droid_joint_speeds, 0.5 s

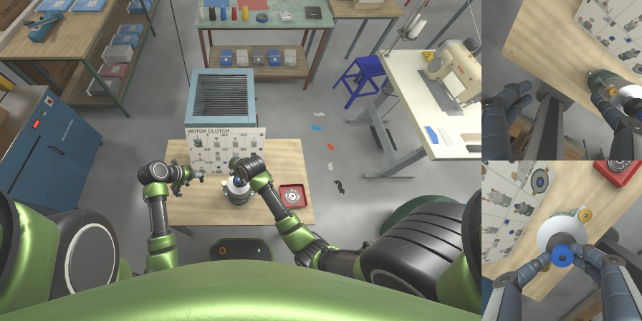R joints -31 -5 103 8 -58 168, 430 9 988, 0 0 -100, -74 -67 0, 29, tips 0 -24 145, 12 20 146, -12 23 147. L joints 13 -17 120 38 -89 112, 378 219 1026, 0 0 -100, 51 -86 0, 89, tips 0 54 145, 12 -53 146, -12 -53 146. Torso joints 839. Base. Head 0 63. Camera 96 0 1824, 45 0 -89, 0 -100 0

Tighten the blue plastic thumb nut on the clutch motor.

[0.07, 0.00, 0.24, 0.16, -0.28, -0.23, 0.54, 0.000, -0.030, 0.001, 0.000, 0.038, 0.000, 0.000, 0.031, -0.001, 0.00, 0.00, 0.00, 0.00, 0.00, 0.00, 0.29, 0.000, 0.000, 0.000, 0.000, 0.000, 0.000, 0.000, 0.000, 0.000, 0.000, 0.000, 0.000, 0.000, 0.00, 0.00]
